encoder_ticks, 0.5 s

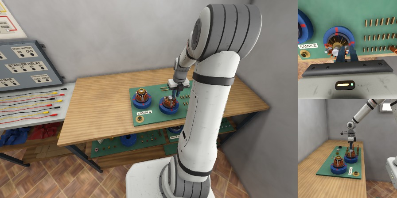R joints 15 20 116 0 44 -16, 500 -120 119, 0 0 -100, 2 -100 0, 15. Torso joints 451. Base. Camera 2 137 680, 66 -11 -74, -17 -99 0
2221,2276,3370,2047,2547,1864,15,451,0,0,2048

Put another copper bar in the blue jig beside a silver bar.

2282,2240,3343,2048,2609,1962,15,451,0,0,2048
